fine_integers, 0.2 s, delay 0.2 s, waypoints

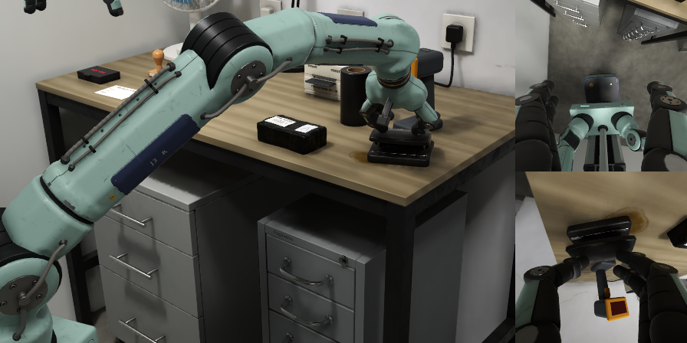R 797 -576 82, 66 6 -75, 8 99 14, 43, tips 0 -32 176, 15 34 178, -15 33 178. L 529 -17 350, 0 0 -100, 0 -100 0, 152, tips 0 92 177, 15 -91 178, -15 -91 178. Camera -563 -892 589, 83 39 -40, 41 -91 -4
79672,-57590,8233,1557,24196,1363,4331,0,-3220,17560,1517,3434,17757,-1517,3290,17796,52896,-1735,34990,31393,15,67,15230,0,9204,17656,1517,-9060,17801,-1517,-9060,17801

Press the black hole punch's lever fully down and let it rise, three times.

79938,-57264,7302,1603,24461,1642,4681,0,-3832,17862,1517,3123,17852,-1517,3265,17802,52894,-1698,34861,31406,9,33,15230,0,9204,17656,1517,-9060,17801,-1517,-9060,17801
